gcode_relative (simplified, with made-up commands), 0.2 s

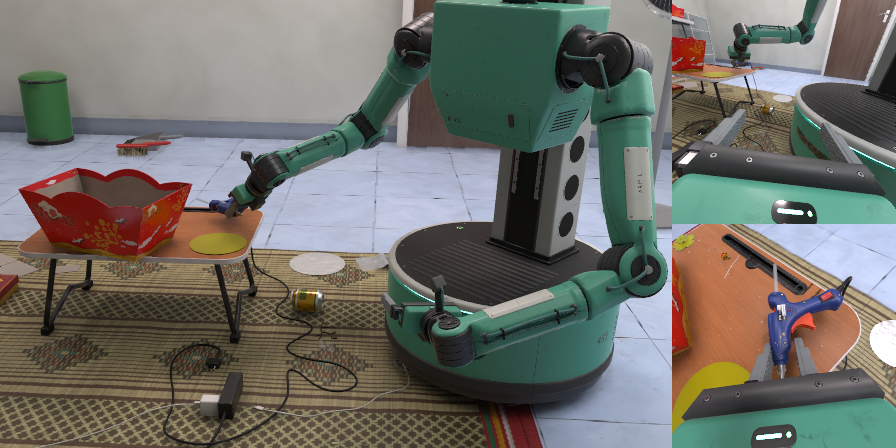R 369 -645 308, 11 -69 -71, -99 -15 0, 31. L 396 53 311, -46 -89 -7, -88 46 -10, 110. Camera 1391 914 968, -63 -69 -35, -75 67 1

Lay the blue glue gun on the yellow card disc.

T1 G91 G1 X0.1 Y0.2 Z2.8 A0.0 B0.0 C0.0 S0.3
